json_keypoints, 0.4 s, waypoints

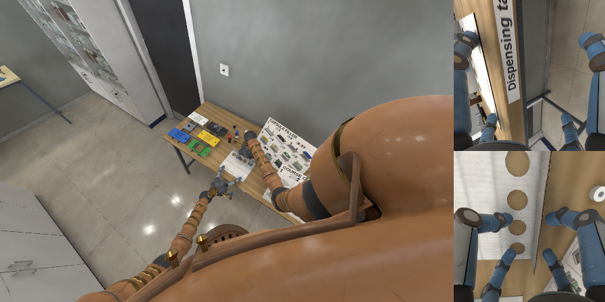R 573 -427 834, 3 -8 -100, -21 -98 7, 80, tips 0 -50 179, 50 -1 179, 0 50 179, -50 0 179. L 496 -220 751, 38 -69 -61, -83 4 -56, 195, tips 0 110 179, 111 0 179, 0 -110 179, -110 0 179. Base. Head -25 57. Camera 96 -30 1854, 49 -23 -84, -42 -91 0
{"right": {"points": [569.3, -417.8, 953.1, 583.7, -378.2, 830.1, 562.8, -475.8, 836.9], "thumb": [0.0, -49.9, 178.8], "index": [50.0, -0.6, 179.3], "middle": [0.1, 49.7, 178.6], "ring": [-49.6, -0.1, 179.2]}, "left": {"points": [450.5, -136.7, 825.0, 406.6, -215.2, 691.1, 584.9, -224.9, 811.7], "thumb": [0.0, 109.7, 178.9], "index": [110.9, 0.5, 178.5], "middle": [-0.2, -110.3, 178.7], "ring": [-109.8, 0.0, 178.8]}, "base": [0.0, 0.0, 0.000], "head": [-0.432, 0.994]}

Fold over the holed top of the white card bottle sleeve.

{"right": {"points": [572.6, -420.4, 951.7, 583.1, -377.8, 829.2, 563.2, -476.1, 834.5], "thumb": [0.0, -50.3, 178.6], "index": [50.1, -0.5, 179.2], "middle": [-0.8, 48.8, 179.0], "ring": [-49.8, -0.1, 179.3]}, "left": {"points": [449.5, -137.1, 817.0, 407.0, -211.2, 684.3, 579.0, -224.8, 795.3], "thumb": [0.0, 109.8, 178.8], "index": [89.9, 5.5, 184.5], "middle": [-6.0, -92.6, 183.7], "ring": [-109.9, 0.0, 178.8]}, "base": [0.0, -0.1, 0.000]}
